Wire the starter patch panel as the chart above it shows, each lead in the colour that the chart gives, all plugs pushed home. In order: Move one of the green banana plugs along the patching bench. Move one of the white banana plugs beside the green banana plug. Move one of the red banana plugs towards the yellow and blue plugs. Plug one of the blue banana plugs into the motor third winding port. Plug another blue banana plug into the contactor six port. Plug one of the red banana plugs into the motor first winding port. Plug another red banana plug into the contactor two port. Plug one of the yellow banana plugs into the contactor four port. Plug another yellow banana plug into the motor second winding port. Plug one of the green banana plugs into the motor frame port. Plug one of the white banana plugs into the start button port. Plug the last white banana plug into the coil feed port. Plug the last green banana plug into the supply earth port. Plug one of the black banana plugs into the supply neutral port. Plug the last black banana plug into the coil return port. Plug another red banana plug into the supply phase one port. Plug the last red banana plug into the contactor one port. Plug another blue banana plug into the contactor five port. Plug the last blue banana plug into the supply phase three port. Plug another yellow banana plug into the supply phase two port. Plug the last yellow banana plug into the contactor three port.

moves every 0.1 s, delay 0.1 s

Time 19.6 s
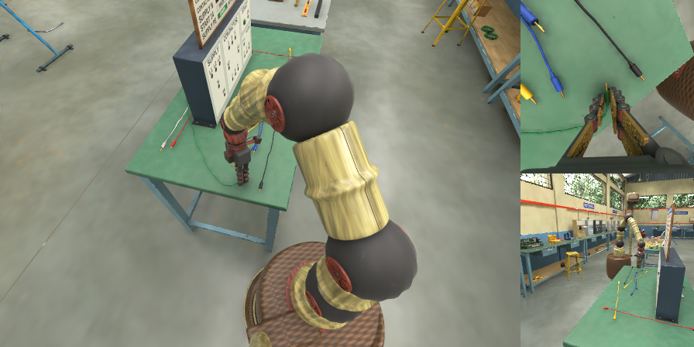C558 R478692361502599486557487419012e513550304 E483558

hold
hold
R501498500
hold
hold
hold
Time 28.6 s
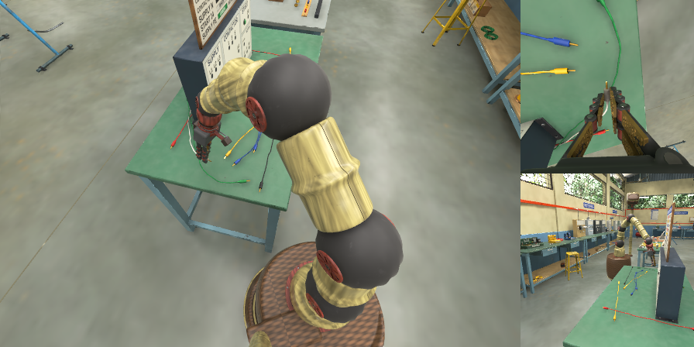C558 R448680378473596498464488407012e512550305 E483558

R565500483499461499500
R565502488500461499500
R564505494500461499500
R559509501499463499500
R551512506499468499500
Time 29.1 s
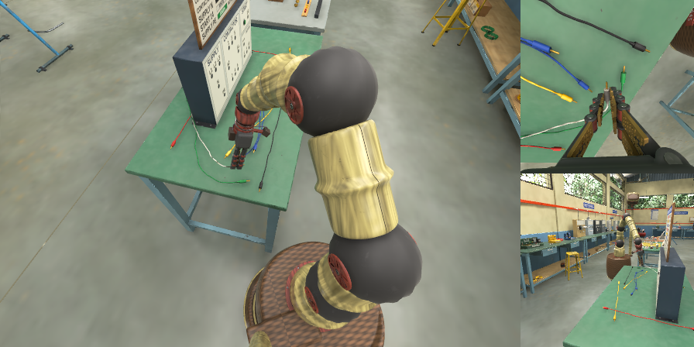C558 R479681372480596482530488405012e522549308 E483558

R535517506500477499500
R520519503500486499500
R508517499500493499500
R501512498
R500507498501499500500
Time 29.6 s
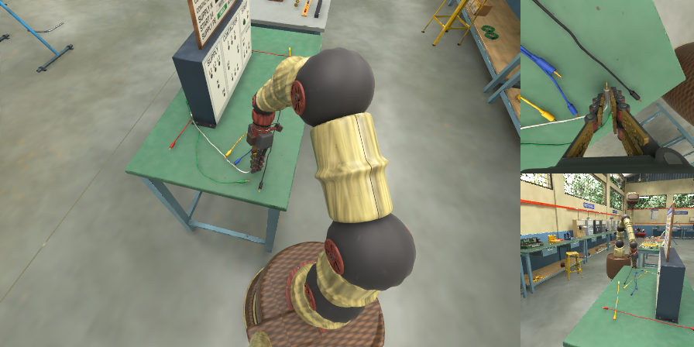C558 R492690373487596476557487419012e522554314 E483558

hold
hold
hold
hold
hold
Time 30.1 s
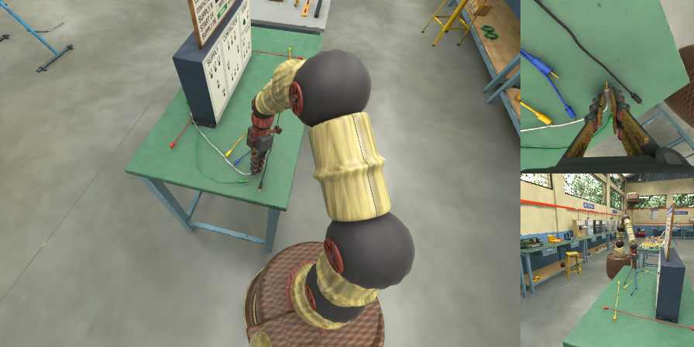C558 R491692373487596477557488419012e522554314 E483558

hold
R500499499
hold
hold
R501498500
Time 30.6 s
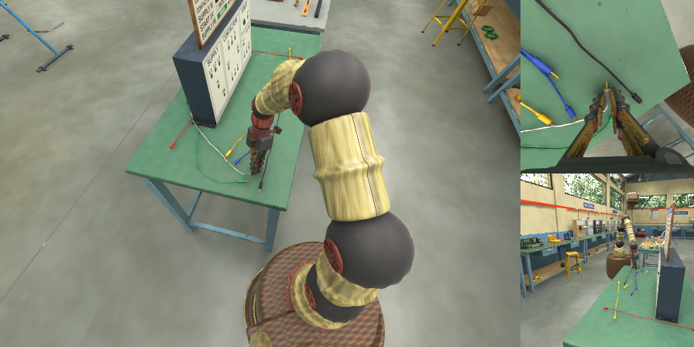C558 R491692373487596476557488419012e522554314 E483558

hold
hold
R501498499500500500514
R501498499500500500509
hold
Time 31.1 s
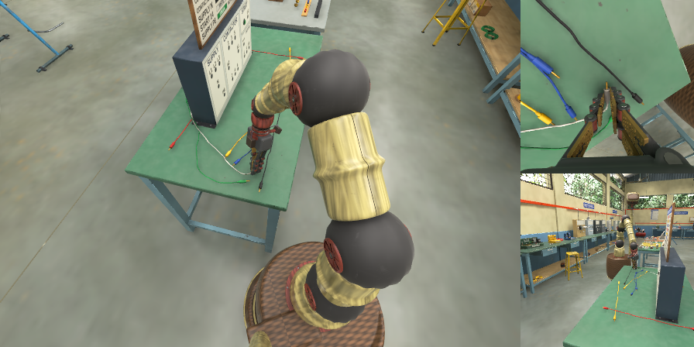C558 R491692373487596476557488419012e522554314 E483558

hold
hold
hold
hold
hold
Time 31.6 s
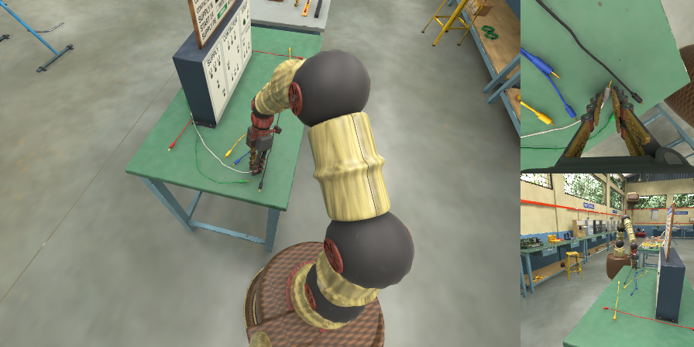C558 R491692373487596476557488419021e522554314 E483558

hold
hold
hold
hold
hold
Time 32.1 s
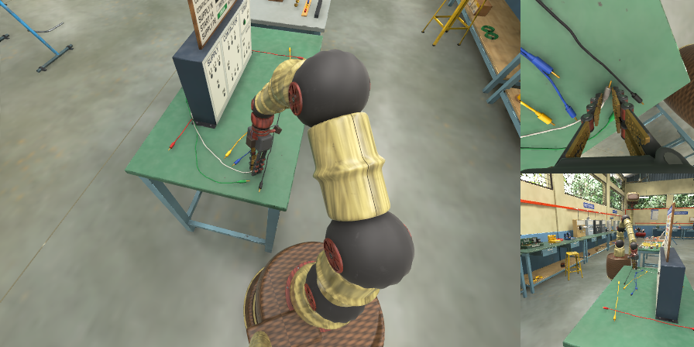C558 R491692373487596476557488419021e522554314 E483558

hold
hold
hold
hold
hold
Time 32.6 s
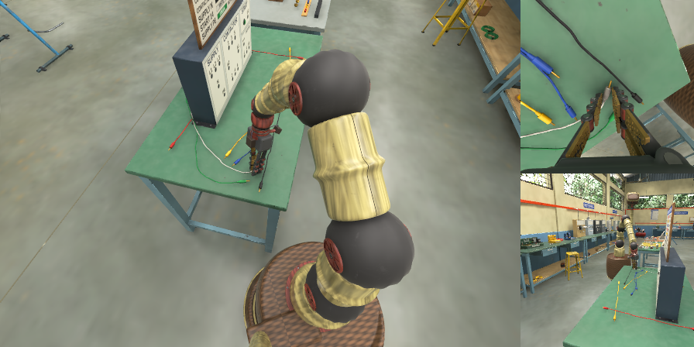C558 R491692373487596476557488419021e522554314 E483558

hold
hold
hold
hold
hold
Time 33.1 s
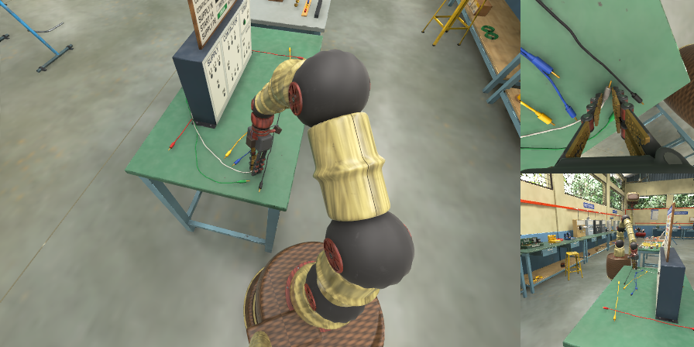C558 R491692373487596476557488419021e522554314 E483558

hold
hold
R501487499500500500521
R498476500500502500500
R488469506501511499500
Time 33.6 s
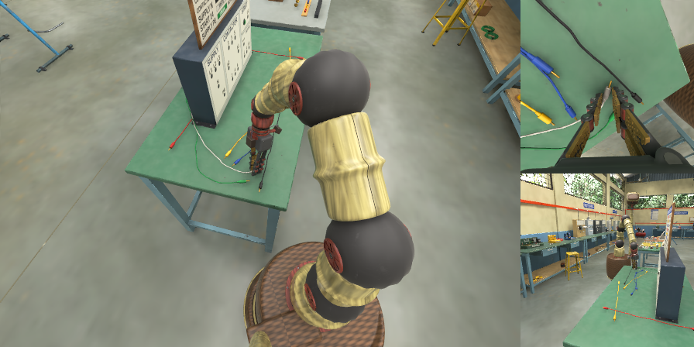C558 R491689373487596476557488419021e523552311 E483558

R477472510501522498500
R466479516501530497500
R461489517501535497500
R459494518500536497500
R460493518500537497500
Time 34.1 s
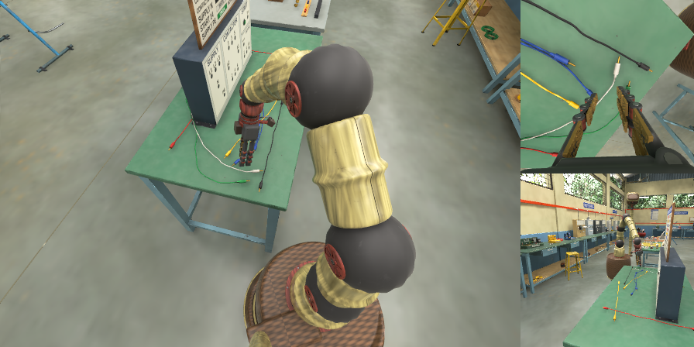C558 R476679380483597485515487402042e518550310 E483558

R461493517500537497500
R461493518500537497500
R460494517500537497500
R460494518499537497500
R460493518499537497500
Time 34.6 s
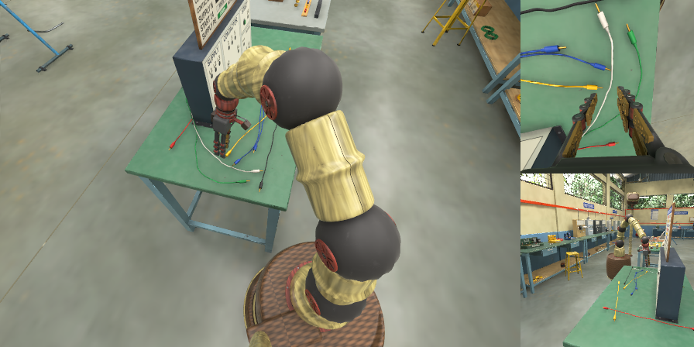C558 R455677389483598496452488413042e509553313 E483558

R461493518498537498500
R460493518498537498500
R461493517498537499500
R461493517498537499500
R461493517497537499500
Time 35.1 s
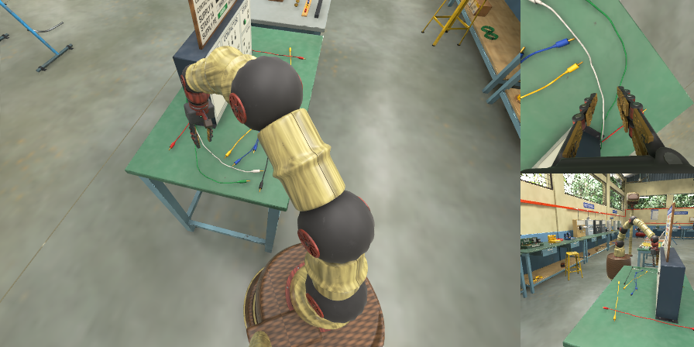C558 R435674398486599502409488461042e497560318 E483558

R459494518497537500500
R458496519497536500500
R455501519498533501500
R454507519498528501500
R461512516499518501500
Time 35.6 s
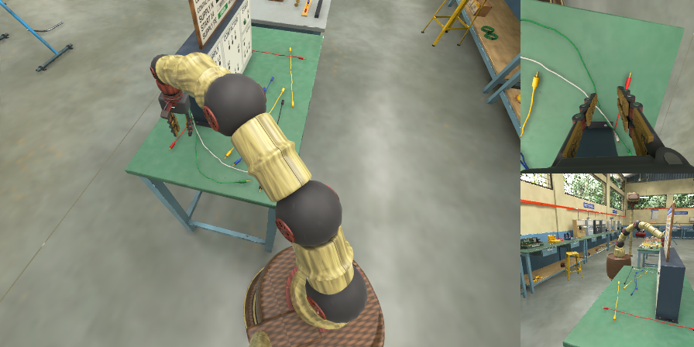C558 R413673408489599504403489521042e483576327 E483558

R472513513500509501500
R483509508
R490505504501501502500
R495502501
R497502500
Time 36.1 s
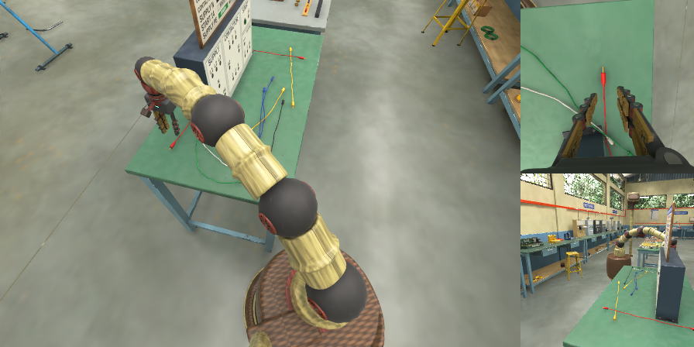C558 R401679413489599504407488534042e477587331 E483558

hold
R501499500500500500500
hold
hold
hold
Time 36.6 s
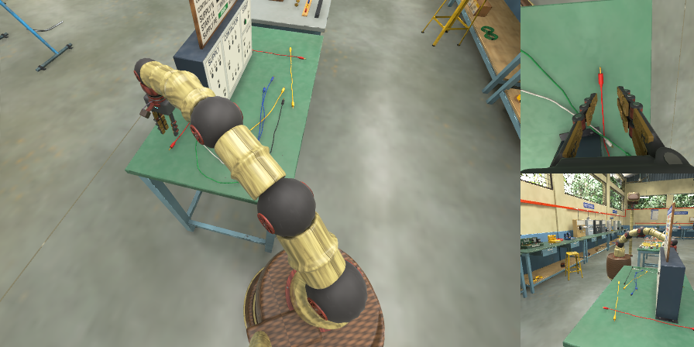C558 R400680413489599504407488534042e476588332 E483558

R501498499
hold
R501502495500500500479
R501507488
R501513482500501500500
R500517480
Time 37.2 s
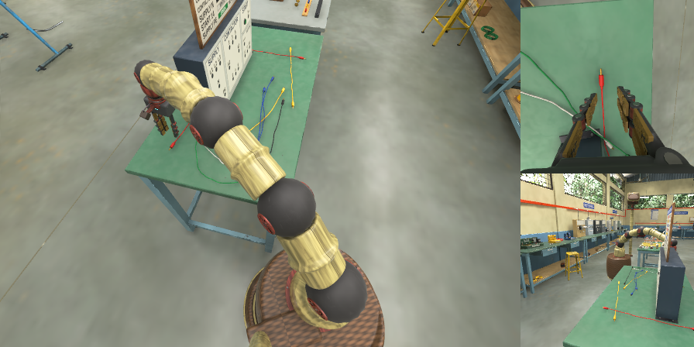C558 R400682411489599504407488534042e476586330 E483558

R500519483
R500519489500501500500
R501515495
R502512498
R502506499
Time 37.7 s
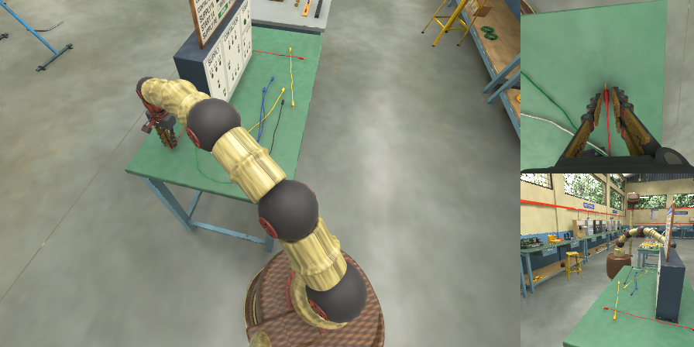C558 R399692405489599504407488536021e475587329 E483558

hold
R501500499500500501486
hold
hold
hold
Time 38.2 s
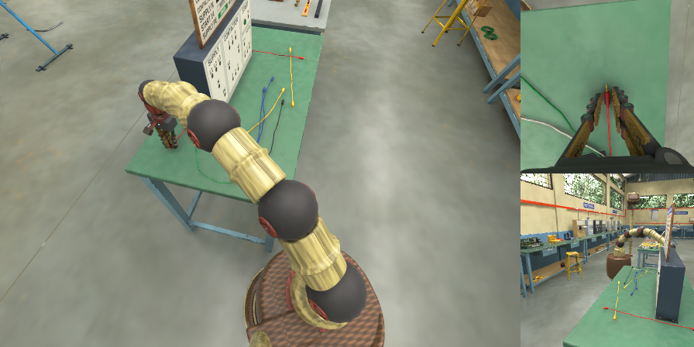C558 R399693405489599504407488536021e475587329 E483558

hold
hold
hold
hold
hold
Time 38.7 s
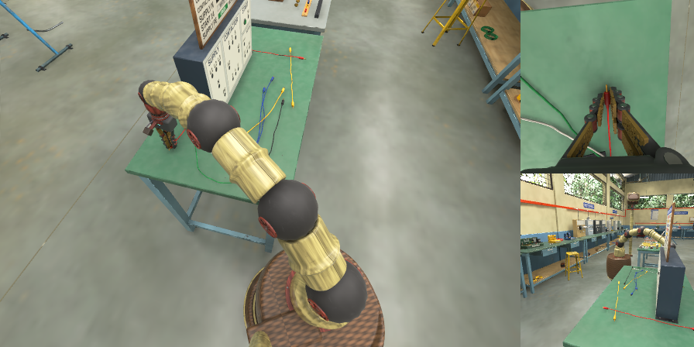C558 R399693405489599504407488536012e475587329 E483558

hold
R501486499500498500500
R502474497500495500500
R505466492501484500500
R511470486500472500500
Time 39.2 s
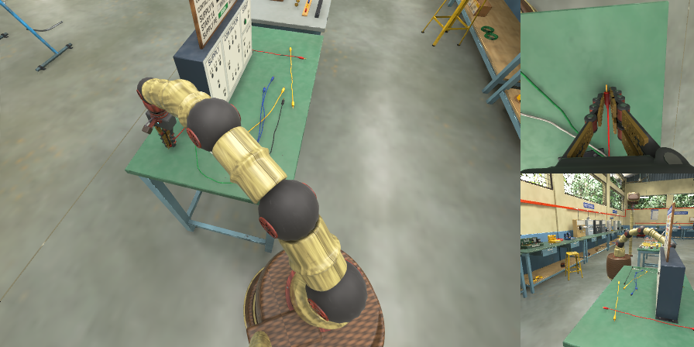C559 R400687404488599504406488531012e477582327 E483558

R518479490500464500500
R524488498499462500500
R530495505499461500500
R532497509499460500500
R534497509499460500500
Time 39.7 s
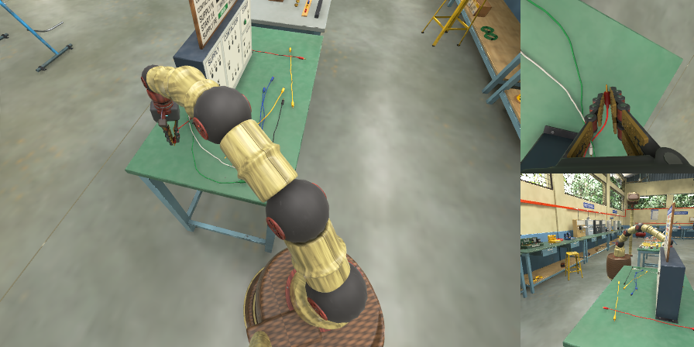C558 R410680403488599497406488469012e483577328 E483558

R534498509500460500500
R534498509500460500500
R535498509500460500500
R535499510500461500500
R535500509500461500500
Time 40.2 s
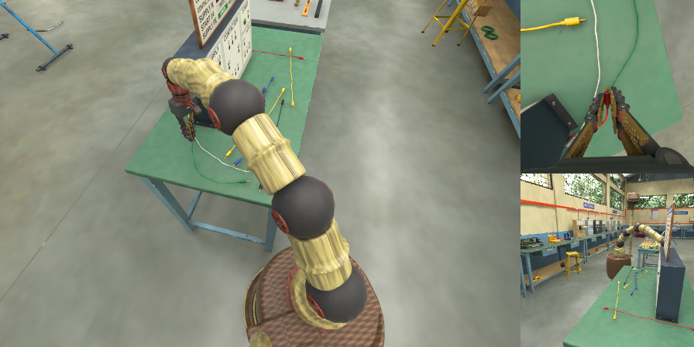C558 R427680408493599489448487415012e489578333 E483558

R534502508500460500500
R534503508500460500500
R534504507500460500500
R535505507500461500500
R532506506500463500500
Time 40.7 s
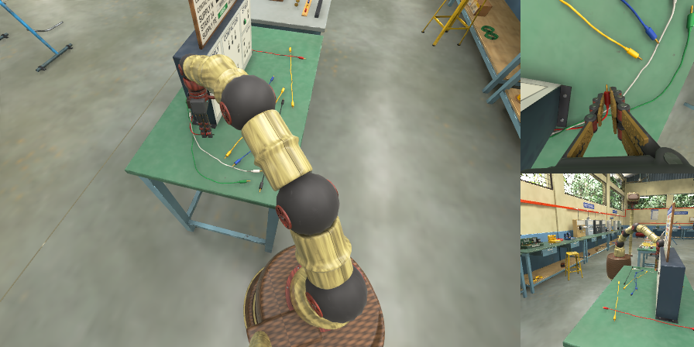C558 R443682413502599487515487402012e494577335 E483558

R528507506500467500500
R519511504500475500500
R510516501501484500500
R502517499501492500500
R499513498
